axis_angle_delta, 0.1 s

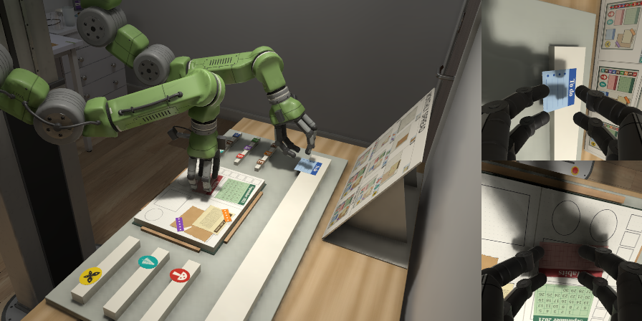R 436 82 56, -2 5 -100, -24 97 5, 39, tips 18 -28 147, 18 27 147, -18 27 147, -18 -27 146. L 617 305 87, 51 0 -86, 86 0 51, 29, tips 19 23 146, 18 -23 147, -18 -22 146, -18 23 147. Base. Camera 868 -663 657, -35 77 -53, 90 43 5

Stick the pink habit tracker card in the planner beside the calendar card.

right position: -0.1 0.2 0.0; rotation: -0.11 -0.04 0.99 9.6; gripper: 3.9; thumb: 0.0 0.0 0.0; index: 0.0 0.0 0.0; middle: 0.0 0.0 0.0; ring: 0.0 0.0 0.0
left position: 0.0 0.0 0.0; gripper: 3.0; thumb: 0.0 0.0 0.0; index: 0.0 0.0 0.0; middle: 0.0 0.0 0.0; ring: 0.0 0.0 0.0
base: 0.0 0.0 0.0
